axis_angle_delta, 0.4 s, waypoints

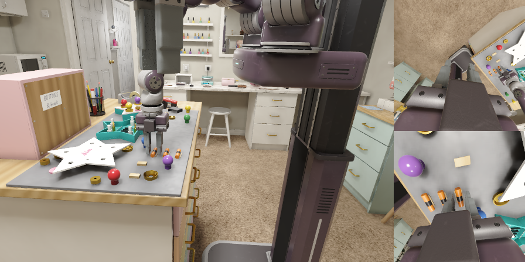R 400 58 28, 0 0 -100, 100 -1 0, 27. L 293 429 329, 0 0 -100, 63 -78 0, 41. Base. Camera 226 734 348, 5 -94 -35, -100 -6 2

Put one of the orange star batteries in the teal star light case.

right position: 0.0 0.0 -0.2; rotation: 0.43 0.23 0.87 0.3; gripper: 0.8
left position: 0.0 0.0 0.0; gripper: 4.2
base: 0.0 0.0 0.0
